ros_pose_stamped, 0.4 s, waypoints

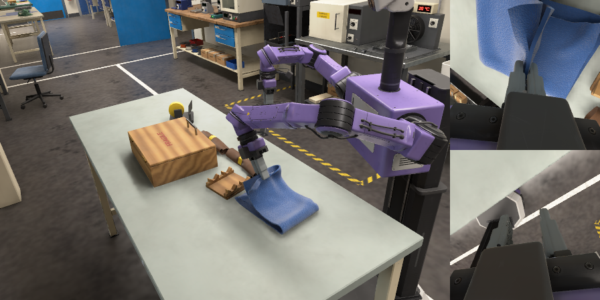R 393 -328 1051, 0 0 -100, 0 -100 0, 40. L 504 95 977, -27 43 -86, 46 -73 -51, 7. Base. Camera 696 1090 1644, -6 -87 -48, -99 11 -8
right_pose: {position: {x: 0.3925, y: -0.3275, z: 1.0514}, orientation: {x: 1.000, y: -0.001, z: 0.002, w: 0.002}}
right_gripper: {position: 0.0402}
left_pose: {position: {x: 0.5039, y: 0.0946, z: 0.9773}, orientation: {x: -0.928, y: -0.265, z: 0.073, w: 0.251}}
left_gripper: {position: 0.0065}
base: {forward: 0.0000, left: 0.0000, turn_left: 0.000}

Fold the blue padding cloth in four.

left_pose: {position: {x: 0.5168, y: 0.0716, z: 0.9604}, orientation: {x: -0.921, y: -0.263, z: 0.081, w: 0.277}}
left_gripper: {position: 0.0053}
base: {forward: 0.0000, left: 0.0000, turn_left: -0.001}
